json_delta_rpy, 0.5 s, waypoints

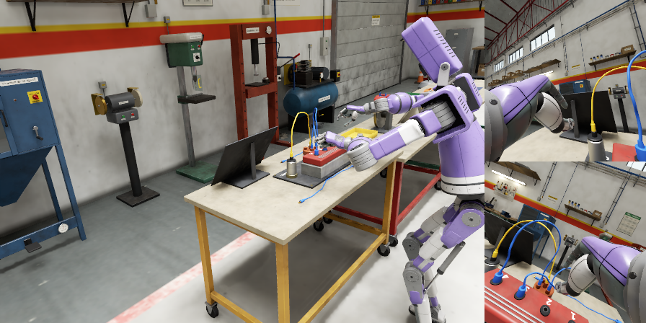R 567 -190 276, 55 24 -80, 82 0 57, 21, tips 16 22 124, 15 71 125, 6 44 74, -10 40 66. L 562 116 237, 85 -10 -52, -50 -48 -72, 15, tips 15 -25 124, 15 -67 126, 6 -44 75, -10 -40 66. Base. Camera -166 1641 791, 59 -73 -35, -79 -61 -7

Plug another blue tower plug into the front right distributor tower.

{"right": {"position": {"x": 0.6, "y": 0.5, "z": -0.4}, "rotation": {"roll": 0.0, "pitch": 0.1, "yaw": 0.0}, "thumb": {"thumb_x": 0.5, "thumb_y": -0.1, "thumb_z": 0.0}, "index": {"index_x": -0.1, "index_y": 0.3, "index_z": 0.0}, "middle": {"middle_x": 0.2, "middle_y": 0.2, "middle_z": -0.7}, "ring": {"ring_x": 0.0, "ring_y": 0.0, "ring_z": 0.1}}, "left": {"position": {"x": 0.5, "y": 0.5, "z": -0.4}, "index": {"index_x": -0.2, "index_y": 0.0, "index_z": 0.0}, "middle": {"middle_x": -0.1, "middle_y": -0.1, "middle_z": 0.2}, "ring": {"ring_x": -0.5, "ring_y": 0.3, "ring_z": 0.8}}, "base": {"forward": -13.0, "left": 77.1, "turn_left": -0.6}}
